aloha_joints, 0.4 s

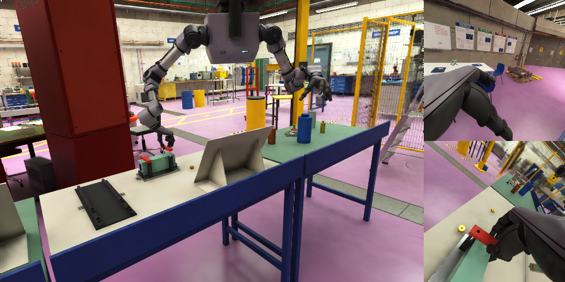R joints -34 47 102 77 -83 -121, 125 -418 147, -2 1 -100, -52 85 2, 16, tips 15 33 124, 22 63 125, 5 63 125, -12 43 56, -28 40 51. L joints -18 30 132 29 -41 52, 459 262 427, 40 -63 -66, -92 -32 -24, 96, tips 15 12 123, 26 -105 124, 5 -106 125, -16 -106 122, -40 -102 103. Torso joints 764. Base. Camera 1521 -316 569, -95 11 -28, 13 99 -4
[-0.315, 0.526, 2.306, 0.500, -0.723, 0.903, 1.00, 0.015, 0.012, 0.123, 0.026, -0.105, 0.124, 0.005, -0.106, 0.125, -0.016, -0.106, 0.122, -0.040, -0.102, 0.103, -0.594, 0.817, 1.785, 1.341, -1.447, -2.119, 0.16, 0.015, 0.033, 0.124, 0.022, 0.063, 0.125, 0.005, 0.063, 0.125, -0.012, 0.043, 0.056, -0.028, 0.040, 0.051, 0.764, 0.000, 0.000, 0.000]

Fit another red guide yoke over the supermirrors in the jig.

[-0.314, 0.526, 2.306, 0.501, -0.724, 0.902, 1.00, 0.015, 0.012, 0.123, 0.026, -0.105, 0.124, 0.005, -0.106, 0.125, -0.016, -0.106, 0.122, -0.040, -0.102, 0.103, -0.572, 0.782, 1.755, 1.308, -1.463, -2.138, 0.01, 0.020, 0.067, 0.108, 0.020, 0.044, 0.117, 0.005, 0.046, 0.117, -0.012, 0.043, 0.056, -0.028, 0.040, 0.051, 0.764, 0.000, 0.000, 0.000]
